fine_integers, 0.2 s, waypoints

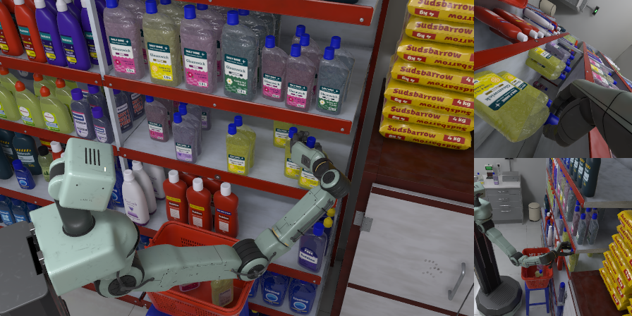R 827 198 1279, 76 63 -14, -64 77 0, 25, tips 21 36 148, 27 81 150, 6 80 150, -16 76 146. Base. Camera -6 -753 2247, 38 67 -64, 87 -50 0
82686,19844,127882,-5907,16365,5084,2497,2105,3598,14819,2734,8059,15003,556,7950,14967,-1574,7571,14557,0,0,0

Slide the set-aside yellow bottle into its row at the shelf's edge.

81762,20855,128082,-5612,16420,4883,995,1952,6826,13593,2677,5911,14341,596,6816,14535,-1577,7564,14560,24,0,-4
